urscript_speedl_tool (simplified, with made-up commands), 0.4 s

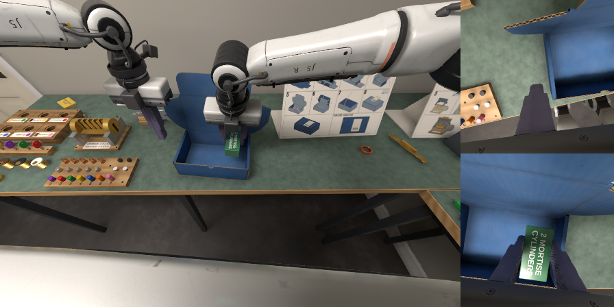R 11 368 336, 3 97 26, 99 0 -10, 44. L -207 335 328, 0 100 0, 99 0 -10, 0. Base. Head 4 53. Camera 1332, 0 80 61, 100 0 0

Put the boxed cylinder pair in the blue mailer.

right: speedl(in_tool([-0.012, 0.001, 0.028, 0.02, 0.00, 0.01]), a=5)
right: rq_move(188)
left: speedl(in_tool([0.000, 0.000, 0.000, 0.00, 0.00, 0.00]), a=5)
left: rq_move(255)
set_base([0.000, 0.000, 0.000])
set_head([0.00, 0.00])
